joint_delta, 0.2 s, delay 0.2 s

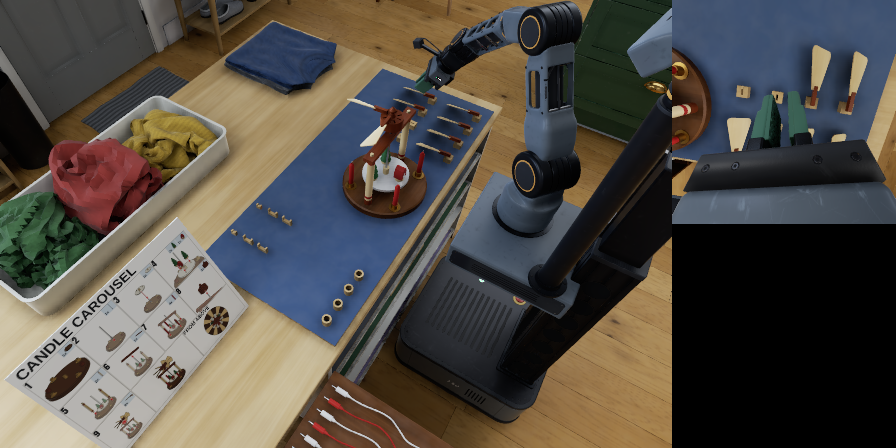R joints 39 24 110 48 34 -95, 492 -247 165, 52 12 -84, 30 -95 6, 13. Torso joints 474. Base. Camera 66 910 1083, 32 -50 -81, -84 -54 0

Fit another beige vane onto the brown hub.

R533568489554421542500 B500500500
